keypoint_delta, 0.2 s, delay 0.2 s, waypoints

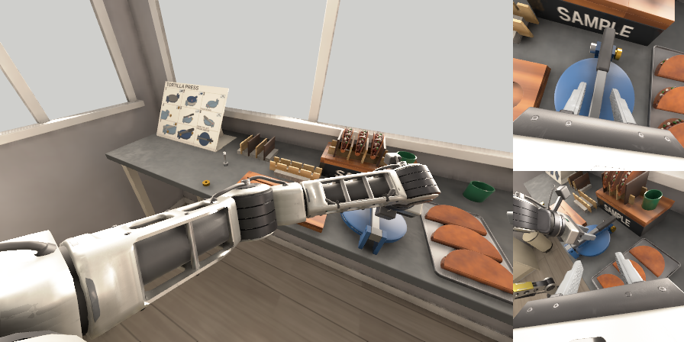R 470 242 234, -44 61 66, 83 0 56, 60. L 332 372 374, 28 79 54, 88 1 -47, 45. Base. Head 24 34. Camera 438, 0 56 83, 100 0 0

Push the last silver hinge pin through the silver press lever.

R499501500 L499460500502499500502501500 B500500500 E498500
